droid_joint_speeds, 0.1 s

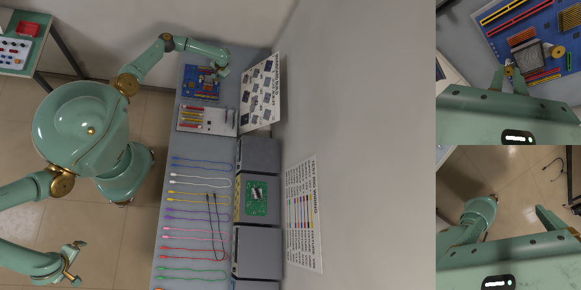R joints 38 143 -29 124 158 -84 25, 300 -458 276, 0 0 -100, 0 -100 0, 110. L joints 59 87 -51 74 121 -102 -89, 411 650 79, 0 0 -100, -96 28 0, 20. Torso joints 232. Base. Camera 602 -193 1371, -1 34 -94, 90 42 14

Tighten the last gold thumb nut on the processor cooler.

[0.00, 0.00, 0.00, 0.00, 0.00, 0.00, 0.00, 0.00, -0.10, -0.01, 0.11, -0.03, 0.03, -0.02, -2.19, 0.91, 0.000, 0.000, 0.000, 0.00]
